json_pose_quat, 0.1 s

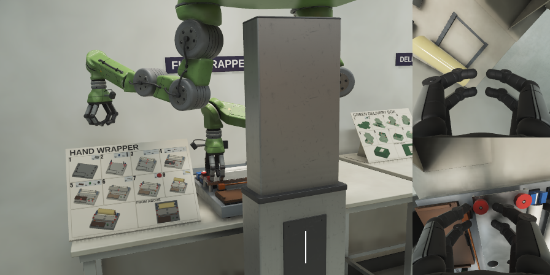R 270 101 111, 1 1 -100, 99 -13 1, 39, tips 18 -27 147, 18 28 146, -18 27 147, -18 -27 147. L 498 493 311, 0 0 -100, -57 82 0, 14, tips 18 15 131, 18 -15 131, -18 -15 130, -18 15 131. Base. Camera -934 522 462, 94 -31 -15, -32 -95 -4
{"right": {"position": [0.270, 0.101, 0.111], "rotation": [0.001, -0.752, -0.659, -0.006], "gripper": 0.039, "thumb": [0.018, -0.027, 0.147], "index": [0.018, 0.028, 0.146], "middle": [-0.018, 0.027, 0.147], "ring": [-0.018, -0.027, 0.147]}, "left": {"position": [0.498, 0.493, 0.311], "rotation": [0.001, 0.297, -0.955, -0.001], "gripper": 0.014, "thumb": [0.018, 0.015, 0.131], "index": [0.018, -0.015, 0.131], "middle": [-0.018, -0.015, 0.130], "ring": [-0.018, 0.015, 0.131]}, "base": [0.000, 0.000, 0.000]}

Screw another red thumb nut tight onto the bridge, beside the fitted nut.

{"right": {"rotation": [0.001, -0.752, -0.659, -0.005], "gripper": 0.040}, "left": {"position": [0.497, 0.493, 0.311], "index": [0.018, -0.014, 0.130]}}
